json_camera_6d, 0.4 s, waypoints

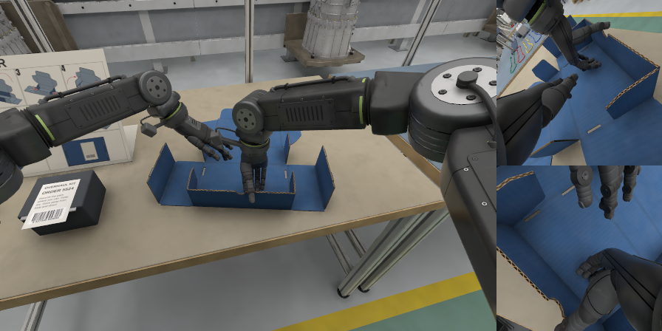R 3 69 551, 5 100 4, -7 -4 100, 73, tips 11 -12 102, 17 73 106, 3 75 105, -11 73 102, -23 75 92. L -128 -18 604, -13 71 69, -99 -4 -15, 14, tips 47 -87 63, 23 -119 83, 7 -109 102, -14 -122 82, -34 -104 71. Base. Head 0 45. Camera 474, 0 -71 -70
{"right": {"position": [0.003, 0.069, 0.551], "rotation": [-0.997, 0.052, -0.063, -0.065, -0.040, 0.997], "gripper": 0.073, "thumb": [0.011, -0.012, 0.102], "index": [0.017, 0.073, 0.106], "middle": [0.003, 0.075, 0.105], "ring": [-0.011, 0.073, 0.102], "little": [-0.023, 0.075, 0.092]}, "left": {"position": [-0.128, -0.018, 0.604], "rotation": [0.077, 0.703, -0.707, -0.988, -0.039, -0.147], "gripper": 0.014, "thumb": [0.047, -0.087, 0.063], "index": [0.023, -0.119, 0.083], "middle": [0.007, -0.109, 0.102], "ring": [-0.014, -0.122, 0.082], "little": [-0.034, -0.104, 0.071]}, "base": [0.000, 0.000, 0.000], "head": [0.002, 0.781]}

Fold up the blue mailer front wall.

{"right": {"position": [0.003, 0.080, 0.560], "rotation": [-0.997, 0.057, -0.058, -0.061, -0.042, 0.997], "gripper": 0.058, "thumb": [0.013, 0.007, 0.106], "index": [0.018, 0.075, 0.106], "middle": [0.003, 0.076, 0.106], "ring": [-0.011, 0.073, 0.102], "little": [-0.023, 0.075, 0.092]}, "left": {"position": [-0.128, -0.028, 0.600], "rotation": [0.077, 0.700, -0.710, -0.988, -0.043, -0.150], "gripper": 0.025, "thumb": [0.047, -0.088, 0.063], "index": [0.022, -0.120, 0.082], "middle": [0.004, -0.129, 0.086], "ring": [-0.014, -0.122, 0.082], "little": [-0.034, -0.104, 0.071]}, "base": [0.000, 0.000, 0.000], "head": [0.002, 0.781]}
